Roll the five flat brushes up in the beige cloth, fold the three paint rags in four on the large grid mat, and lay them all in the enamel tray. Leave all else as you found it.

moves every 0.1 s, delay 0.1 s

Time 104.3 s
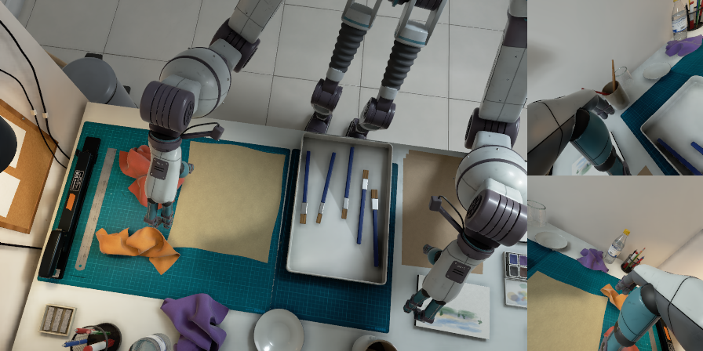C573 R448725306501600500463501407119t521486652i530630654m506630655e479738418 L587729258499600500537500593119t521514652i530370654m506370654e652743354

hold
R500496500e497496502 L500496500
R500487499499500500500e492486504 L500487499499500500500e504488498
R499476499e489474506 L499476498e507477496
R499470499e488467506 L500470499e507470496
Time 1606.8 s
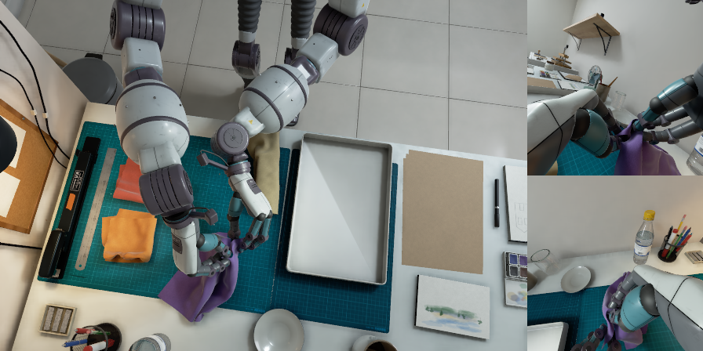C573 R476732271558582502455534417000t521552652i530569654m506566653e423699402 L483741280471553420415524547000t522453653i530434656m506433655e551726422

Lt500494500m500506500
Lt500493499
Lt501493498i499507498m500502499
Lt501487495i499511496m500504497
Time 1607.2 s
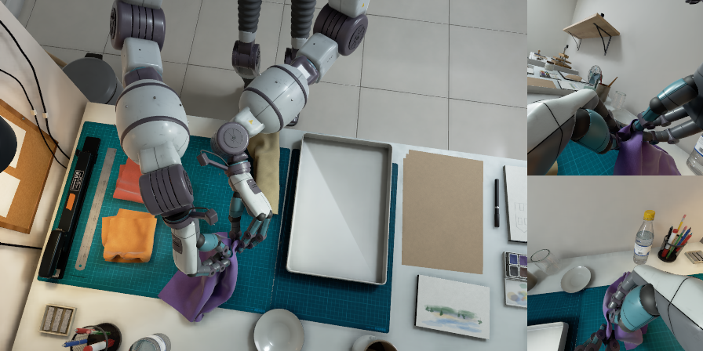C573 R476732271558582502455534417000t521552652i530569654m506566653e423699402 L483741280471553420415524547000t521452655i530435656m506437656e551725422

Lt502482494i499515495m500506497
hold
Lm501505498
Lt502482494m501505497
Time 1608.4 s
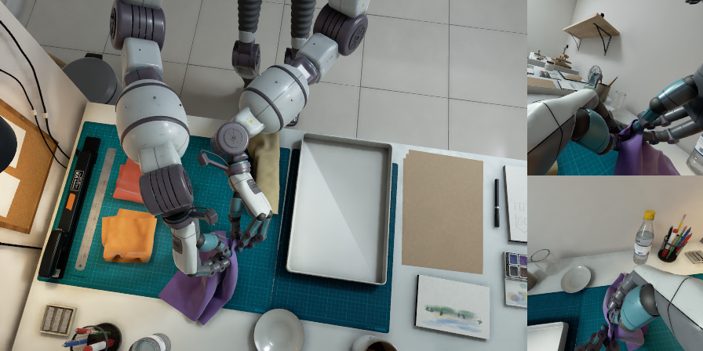C573 R476732271558582502455534417000t521552652i530569654m506566653e423699402 L483741280471553420415524547000t521452654i530437655m506438655e551726422

hold
hold
hold
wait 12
R500501501498498501500 L503498500501503497500e518498491
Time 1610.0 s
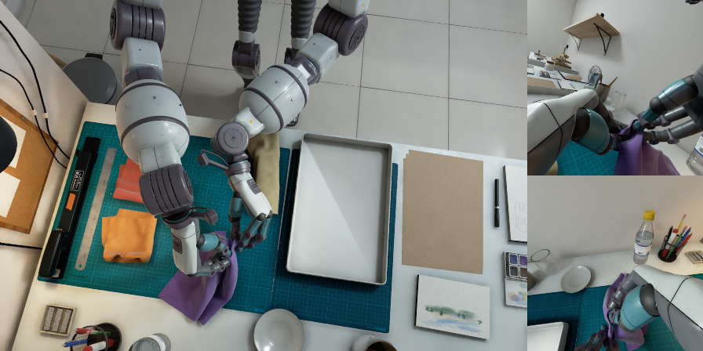C573 R476732271558582502455534417000t521552652i530569654m506566653e423699402 L483741280471553420415524547000t521452654i530437655m506438655e551726422

R500502501496495502500 L506496499502507494500e534495484
R500504502494494503500 L510496498503510493500e537495486
R500503501494494504500 L509497499503510493500e531497492
R499504502494494504500 L508497499503510492500e527497495
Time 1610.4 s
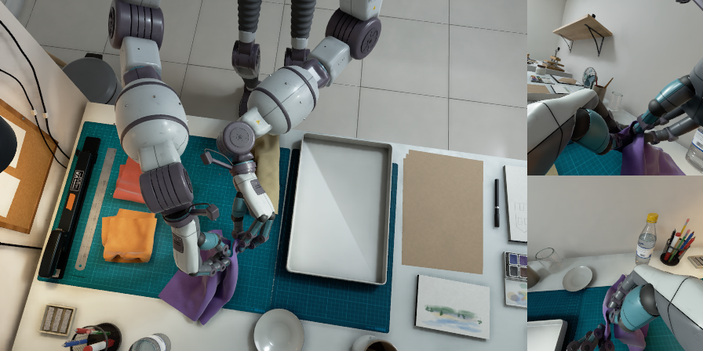C573 R476733272556583501459529414000t521552652i530569654m506566653e422700404 L485740280469557424421529554000t521451654i530437655m506438655e561724418

R499502502494494503500 L507495499503510492500e526496494
R500502501494494503500 L508495498503510493500
R500505502494494503500 L508497499503511493500
R500504502494494503500 L509497499503510493500e522496497
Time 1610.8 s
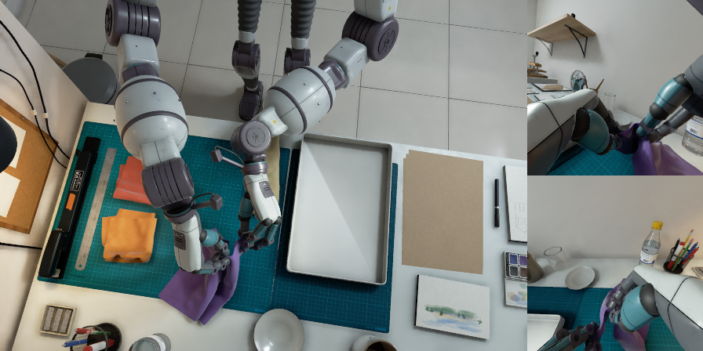C573 R475734272552586498464520409000t521552652i530569654m506566653e420701406 L488739280466562430431534564000t520452654i530437655m506438655e571723415

R500503502494494503500 L509495499503510493500e520496497
R501503502494495502500 L507497500502510493500
R502505502494495502500 L506497499500509493500
R504506502494495502500 L505498499500508493500
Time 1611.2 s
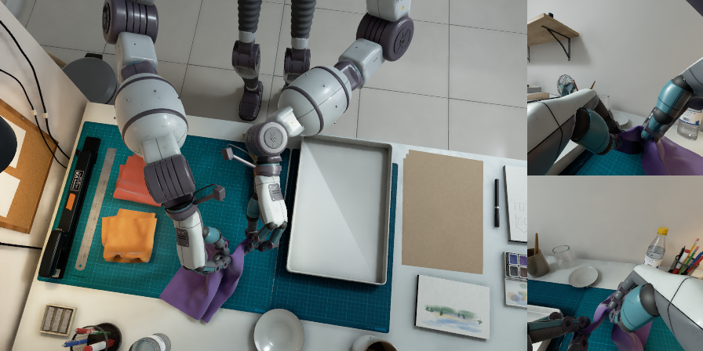C573 R475736273547588495472509404000t521552651i530569654m506566653e417702409 L491737280463569438446538575000t520451654i530437655m506438655e580721414

R505506502494495501500 L506497499500508494500
R504506502494496501500 L506497499500509494500
R504505502494496501500 L505498499500509493500
R504505502494495502500 L506498499500509493500
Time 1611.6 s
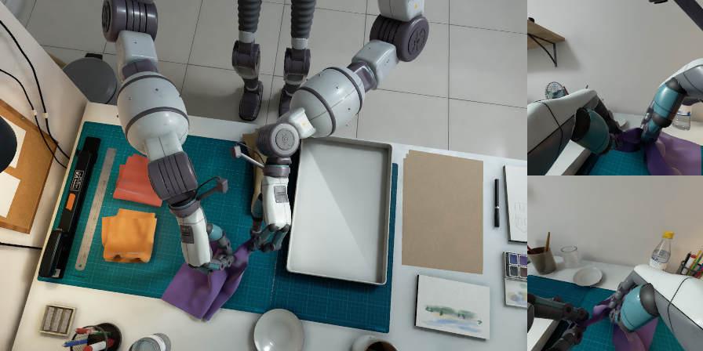C573 R477738273546588491479501402000t521552651i530569654m506566653e416704412 L493737279463573442459543581000t520451654i530437655m506438655e588717411

R503506502494495502500 L505498499500509493500
R503506502494495501500 L505498499500508494500e522486489
R504505503494496501500 L505497499500508494500
R504505502494496501500 L506498500500509494500
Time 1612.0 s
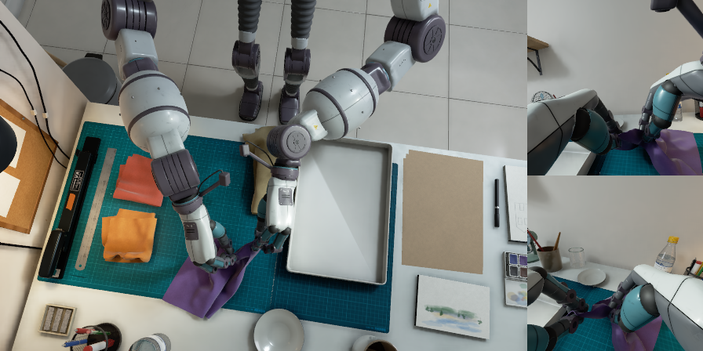C573 R478740274544589486486492401000t521552651i530569654m506566653e415706414 L495736279464576446474547584000t520451654i530437655m506438655e596713407

R504506502494495502500 L506497499499509493500
R504506502494495502500 L506498499500509493500
R503506502494496501500 L504497499500508494500
R501504502496497500500 L504498499500505496500
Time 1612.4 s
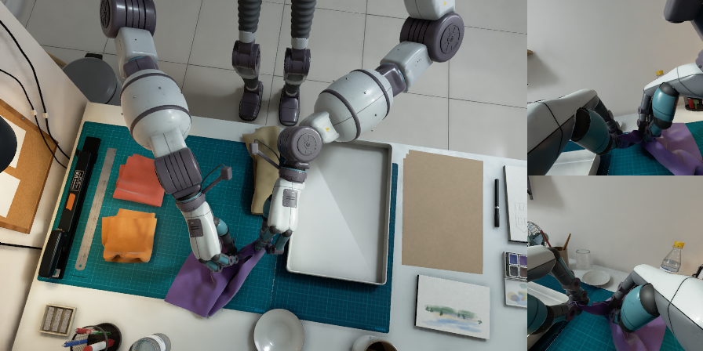C573 R480742275543588481493483402000t521552651i530569654m506566653e414707417 L498735279465579450489550586000t520451654i530437655m506438655e604707403

R500502501
hold
hold
hold
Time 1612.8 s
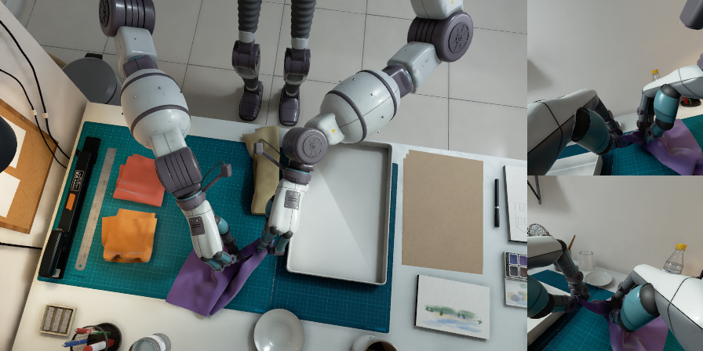C573 R481743275544588479495479402000t521552651i530569654m506566653e413707418 L498735279466580451495550586000t520451654i530437655m506437655e607705401

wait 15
R500500500500500501500
Rt501503499i499495499m500500501
R500500499499500500500t501494501i499503500m500506501
Rt501493502m500505502
Rt501490502i500506501m500508501
